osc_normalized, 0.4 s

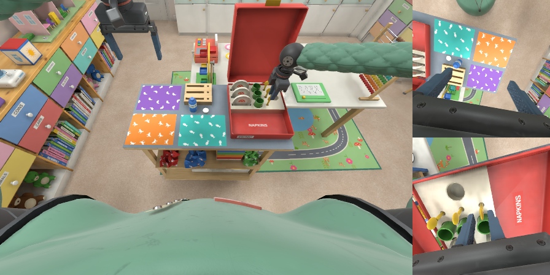R 699 -330 872, 0 0 -100, -100 1 0, 25. L 579 201 1163, 0 0 -100, 0 100 0, 110. Base. Head 0 60. Camera 129 -1 1455, 49 0 -87, 0 -100 0

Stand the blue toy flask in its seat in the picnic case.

[-0.003, 0.261, 0.191, -0.007, 0.001, 0.000, 0.45, -0.001, -0.002, 0.001, 0.000, 0.000, 0.000, -1.00, 0.000, 0.000, 0.000, 0.000, 0.000]
